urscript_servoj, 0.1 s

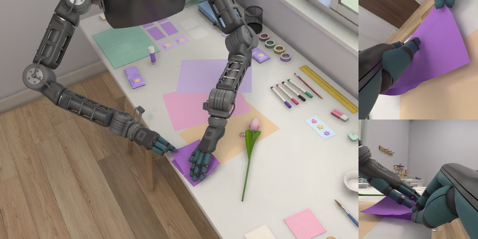R joints 39 47 -72 97 -75 -20 162, 597 -83 762, 46 69 -56, 76 2 65, 0, tips 13 42 124, 16 54 126, 6 43 68, -10 41 61. L joints 47 14 -48 70 41 -54 -28, 678 33 725, 29 12 -95, -51 86 -4, 29, tips 55 -104 74, 24 -143 97, 5 -153 102, -17 -142 102. Torso joints 303. Base. Camera 1622 -254 1953, -69 14 -71, 30 95 -11
servoj([0.6800, 0.8213, -1.2579, 1.6884, -1.3095, -0.3507, 2.8361]) # right
rq_move(255) # right
set_thumb([0.013, 0.042, 0.124]) # right
set_index([0.016, 0.054, 0.126]) # right
set_middle([0.006, 0.043, 0.068]) # right
set_ring([-0.010, 0.041, 0.061]) # right
servoj([0.8134, 0.2403, -0.8394, 1.2297, 0.7198, -0.9394, -0.4870]) # left
rq_move(177) # left
set_thumb([0.055, -0.104, 0.074]) # left
set_index([0.024, -0.143, 0.097]) # left
set_middle([0.005, -0.153, 0.102]) # left
set_ring([-0.017, -0.142, 0.102]) # left
set_torso([0.303])
set_base([0.000, 0.000, 0.0000])

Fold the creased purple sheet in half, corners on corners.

servoj([0.6801, 0.8230, -1.2586, 1.6920, -1.3051, -0.3509, 2.8320]) # right
rq_move(254) # right
set_thumb([0.015, 0.047, 0.123]) # right
set_index([0.018, 0.046, 0.123]) # right
set_middle([0.006, 0.043, 0.069]) # right
servoj([0.8359, 0.2530, -0.8322, 1.2634, 0.7161, -1.0056, -0.4586]) # left
rq_move(186) # left
set_index([0.023, -0.136, 0.104]) # left
set_middle([0.004, -0.153, 0.103]) # left
set_ring([-0.018, -0.145, 0.098]) # left
set_base([0.000, 0.000, 0.0001])
